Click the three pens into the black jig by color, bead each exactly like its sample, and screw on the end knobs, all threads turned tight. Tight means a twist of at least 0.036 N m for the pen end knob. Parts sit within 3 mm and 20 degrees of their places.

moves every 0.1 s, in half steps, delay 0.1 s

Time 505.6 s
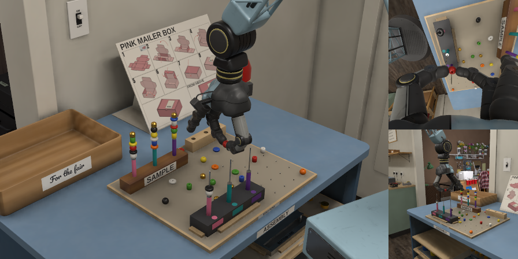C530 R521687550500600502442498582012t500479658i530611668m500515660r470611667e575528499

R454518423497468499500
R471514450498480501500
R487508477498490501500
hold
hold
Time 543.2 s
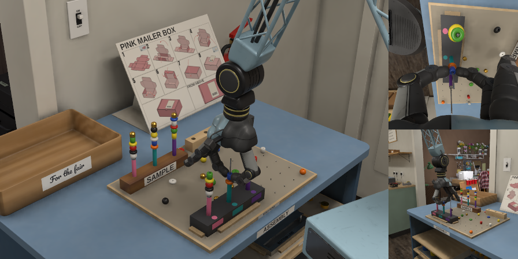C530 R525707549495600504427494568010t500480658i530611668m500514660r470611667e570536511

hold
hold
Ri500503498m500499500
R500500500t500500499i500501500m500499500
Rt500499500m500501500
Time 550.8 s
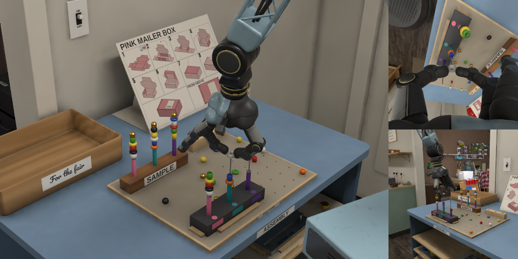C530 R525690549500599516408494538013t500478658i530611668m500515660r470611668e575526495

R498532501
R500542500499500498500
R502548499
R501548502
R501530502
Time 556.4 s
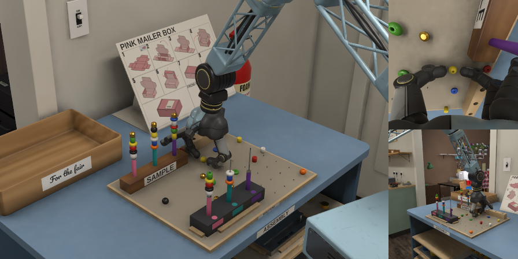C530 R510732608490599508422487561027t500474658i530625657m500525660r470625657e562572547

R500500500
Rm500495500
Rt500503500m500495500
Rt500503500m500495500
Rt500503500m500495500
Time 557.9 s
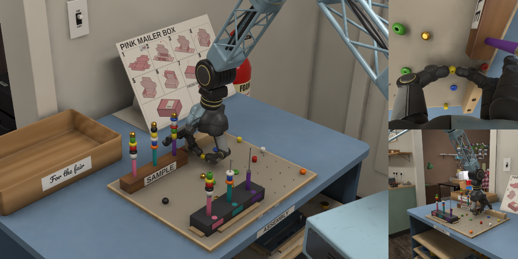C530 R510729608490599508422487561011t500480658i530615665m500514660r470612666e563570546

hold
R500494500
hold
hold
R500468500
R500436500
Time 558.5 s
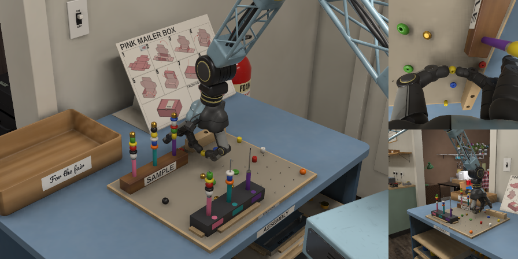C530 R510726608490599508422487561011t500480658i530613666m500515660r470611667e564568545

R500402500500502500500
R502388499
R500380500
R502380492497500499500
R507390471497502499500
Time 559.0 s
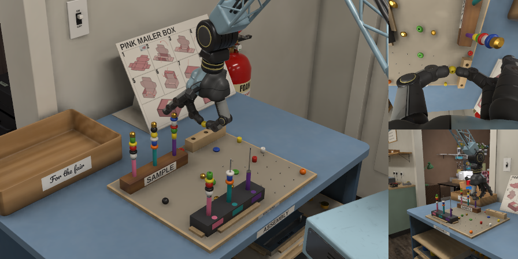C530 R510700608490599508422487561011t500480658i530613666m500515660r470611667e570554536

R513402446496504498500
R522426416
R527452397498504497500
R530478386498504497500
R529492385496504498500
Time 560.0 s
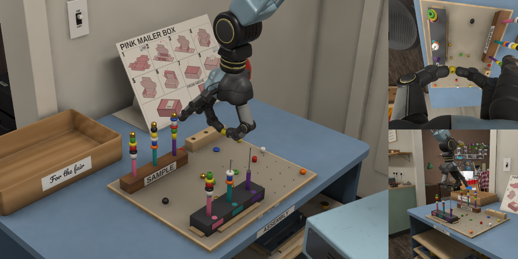C530 R522684560493600506426491567011t500480658i530613666m500515660r470611667e581528504

R516530438497502499500
R509518467
hold
hold
hold
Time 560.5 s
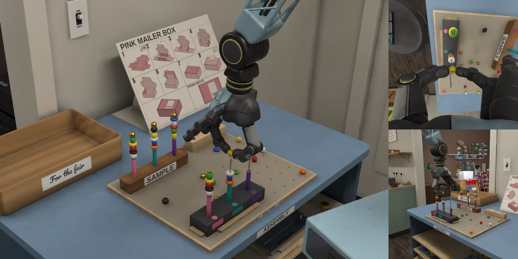C530 R525690549494600505427492568011t500480658i530613666m500515660r470611667e580526500

hold
hold
R498500501
hold
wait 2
R501508502
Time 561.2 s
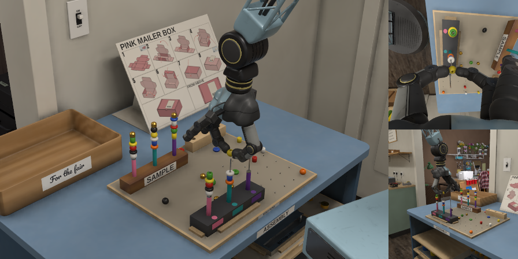C530 R525690549494600504427492568011t500480658i530613666m500515660r470611667e580527500

R501516502
R502526499
R502534499
R502542499
R501542502
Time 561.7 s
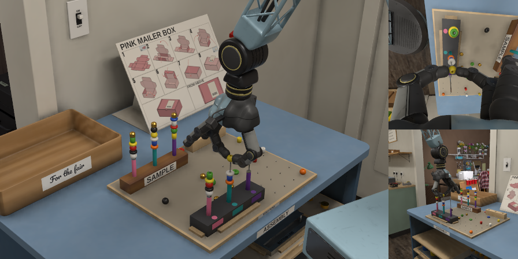C530 R525695549494600504427492568011t500480658i530613666m500515660r470611667e577529503

R500526500
hold
hold
hold
R501502502m500498499
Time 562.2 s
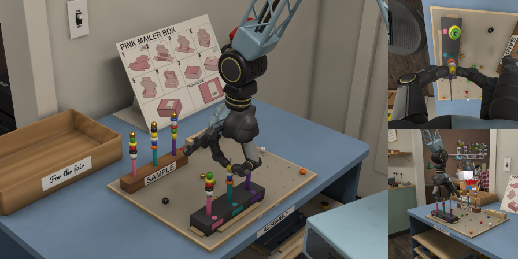C530 R525700549494600504427492568011t500480658i530613666m500515660r470611667e574532506

Rt500501500m500499500
Rt500499500m500501500
R500496500
R500490500t500498500m500501500
R500480500m500501500
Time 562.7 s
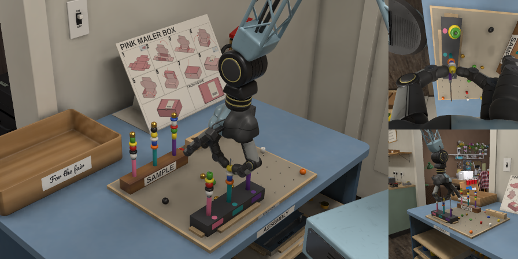C530 R525701549494600504427492568013t500479658i530613666m500516660r470611667e574532507

R497458499500494500500t500497500m500503500
R489440501499484498500t500494500i500505496m500508500r500506496
R459442509499472498500t500495500i500508494r500510493
R424460516500462500500t500497500i500509493r500511492
R402498521499456498500i500507494r500508494
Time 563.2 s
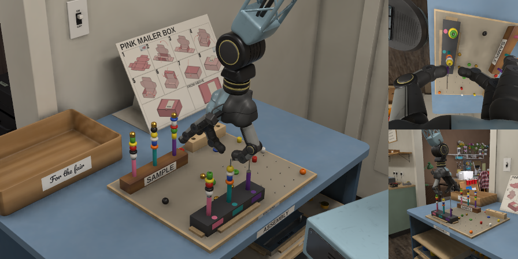C530 R522689550494600504420493560024t500474658i530617664m500522660r470616664e579528502

R402530521499454498500r500505496
R414562519500456500500i500502498
R426582515501456502500i500503497r500501499
R439594509501458502500i500504496
R444598511501460502500t500501500
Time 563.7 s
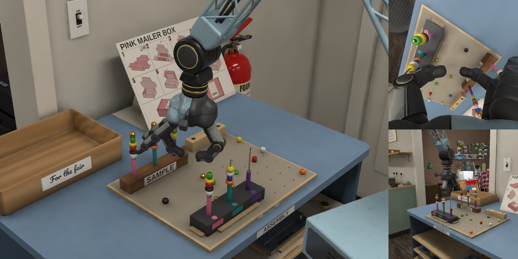C530 R500696554494600501404494528027t500473658i530622660m500524660r470624658e566540515

R449600511501462502500r500502498
R455598510501464502500
R465582506501472502500
R479562503501482502500
R491532500501492502500
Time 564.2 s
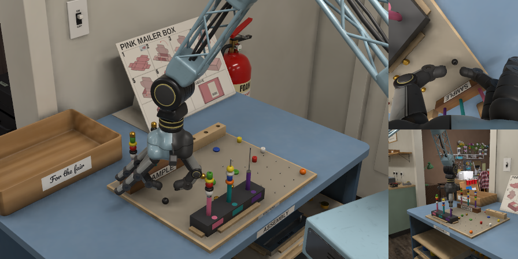C530 R486723557494600499401494491027t500474658i530622660m500524660r470623659e552560530

hold
hold
hold
R500512500
R500522500
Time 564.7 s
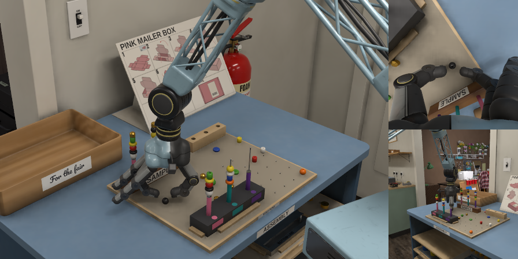C530 R485727557494600499401494488026t500474658i530622660m500524660r470623659e551563531

R500528500
R500522500
R500512500
R500504500
hold
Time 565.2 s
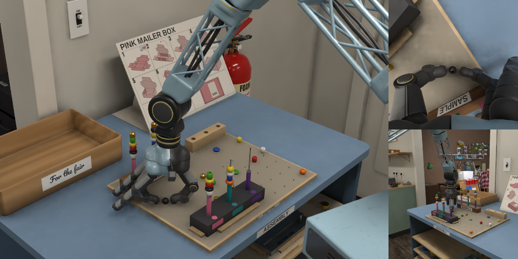C530 R485732557494600499401494488026t500474658i530622660m500524660r470623659e548567533

hold
Rt500503500i500503497m500496499r500502498
Rt500504500m500495499
Rt500504500m500495500
R499502498t500504500m500495500
Rt500503500m500495500
Rt500503500m500495500
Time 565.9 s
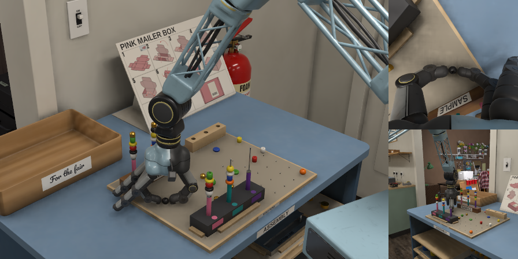C530 R485732557494600499401494488018t500477658i530621660m500519660r470622659e548567532

Rt500500501m500499500
Rt500500499i500503498m500498498r500501499
R500500500i500499500m500498498r500498501
R500496500t500502499i500498502m500496498r500497503
R502488499i500495504m500497500r500497502
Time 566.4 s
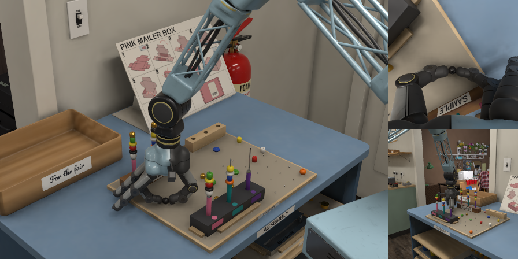C530 R484732557494600499401494488015t500478657i530621660m500516659r470619662e548567532

R502480499i500492506r500499500
R500478500i500495504r500499500
R498478501i500496503m500497499r500495503
R500484500t500502499i500497502r500494504
hold
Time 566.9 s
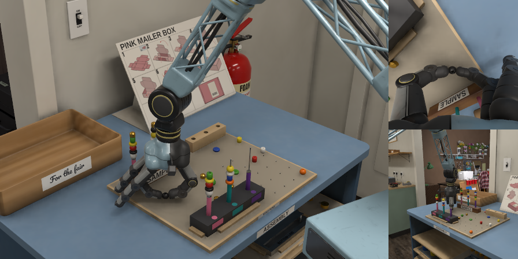C530 R484728557494600499401494488014t500478658i530614666m500516660r470615665e550564531

hold
hold
R500466500
R504430500500502500500
R517400497500510500500
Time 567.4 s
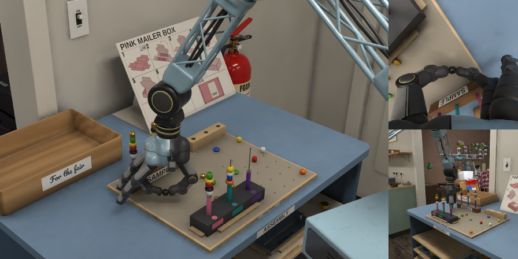C530 R484723557494600499401494488014t500478657i530611667m500516660r470611667e551562530

R535394494500520500500
R554396490500534500500
R576406484499548498500
R590418484499558498500
R596428482499562498500
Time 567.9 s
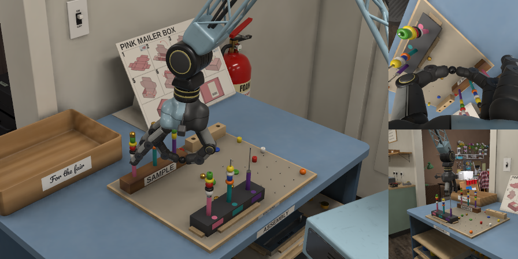C530 R498697554493600501402493516014t500478657i530611667m500516660r470611667e566542518

R604444480499564498500
R605462479499564498500
R589494482499554498500
R564520487499538498500
R534524495499520498500
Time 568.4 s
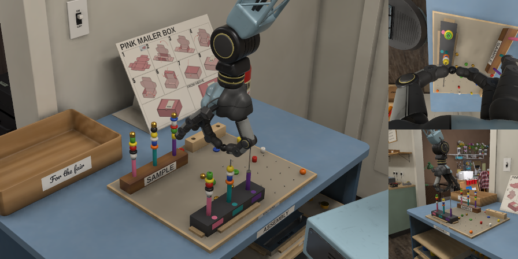C530 R521687550494600504421493561014t500478657i530611667m500516660r470611667e579527501

hold
R502500499
Rt500502500i500499501m500496498
R500502500
R502508499
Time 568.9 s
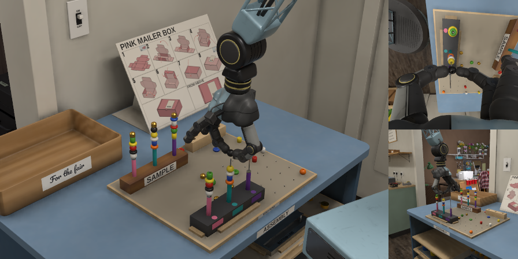C530 R525690549495600504427494568014t500478658i530611668m500516660r470611667e579527501

R502518499
R500530500i500501499
R500536500
R500524500
R500508500i500499500
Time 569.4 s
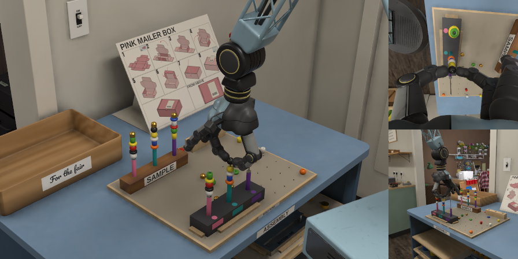C530 R525697549496600504427494568014t500478658i530611668m500515660r470611667e576530504

hold
hold
Rm500497498
R500502500t500501500m500499500
R502500499t500499500m500501500
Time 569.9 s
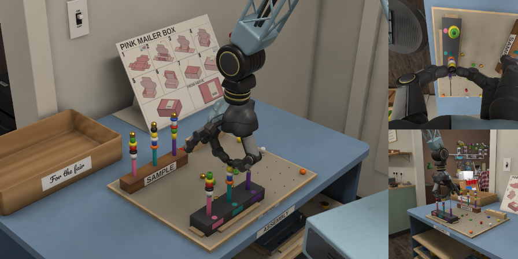C530 R525697549495600504427494568014t500478658i530610668m500515660r470611667e575530505

R500496500
R500488500t500499500m500501500
R501480502t500498500m500501500
R503466517500504500500t500496500m500503500
R506456538500508500500t500495500i500505497m500506500r500504497
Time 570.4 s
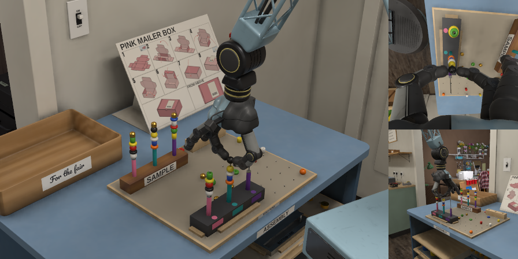C530 R525694549495600504427494568017t500477658i530610668m500517661r470611667e576529503

R510462575500514500500t500497500i500509494r500509494
R515482604499518498500t500500499i500511492r500510493
R518506621497522499500i500509493r500509493
R517522619500522500500t500501500i500506495r500505495
R517538615503522501500i500504497r500504497
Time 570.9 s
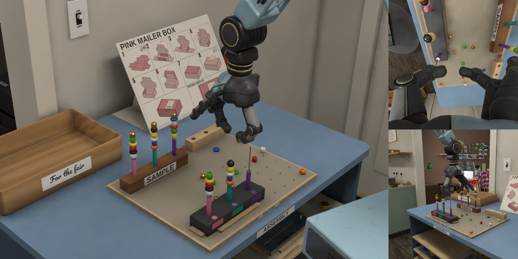C530 R528689572496600504438495578025t500474657i530621660m500523661r470621660e579531509

R516550608503522501500
R515560607500522500500i500501499
R516562606500522500500
R515562604503522501500
R515562604503522501500i500503497
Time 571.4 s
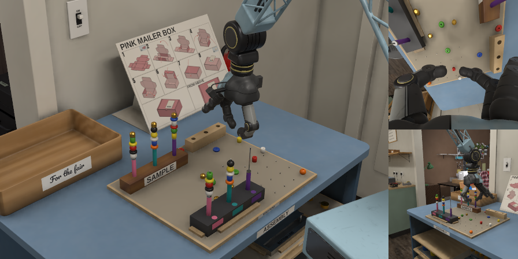C530 R532703601498600504454496589025t500474658i530622660m500523661r470625657e574546529

R514562605503522501500
R515562607503522501500
R513564603503520501500i500505496
R513562596503520501500
R509558577503516501500i500503497
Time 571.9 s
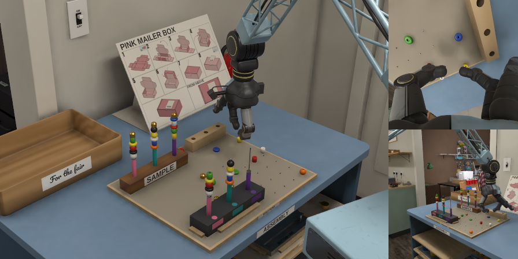C530 R536719627499600504472496596025t500474658i530624658m500523661r470624657e571566547

R507548553503510501500i500500499
R500530525
R499510507503502501500
Ri500501500
hold
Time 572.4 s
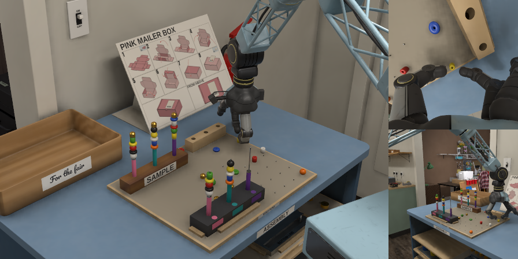C530 R538728637499600505479495598025t500474658i530624657m500523661r470624657e569579555

hold
hold
R500512500t500501500m500499500
R502522499
R502528499
